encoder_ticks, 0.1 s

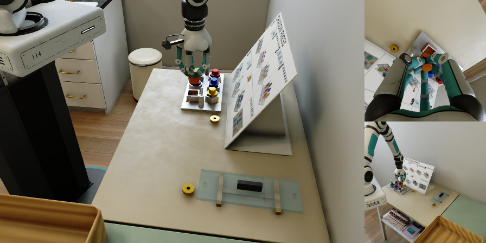R joints -41 34 114 -1 32 -55, 421 312 908, 1 -1 -100, -12 99 -1, 20, tips 0 -15 145, 18 -7 147, 13 16 148, -13 14 147, -13 -5 144. Torso joints 745. Base. Camera 834 -488 1418, -39 68 -62, 87 49 -1
1581,2433,3349,2033,2410,1427,20,0,-15,145,18,-7,147,13,16,148,-13,14,147,-13,-5,144,745,0,0,2048

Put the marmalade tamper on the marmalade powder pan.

1567,2477,3339,2045,2374,1470,6,0,-5,139,0,0,135,0,0,136,1,0,136,0,0,136,745,0,0,2048
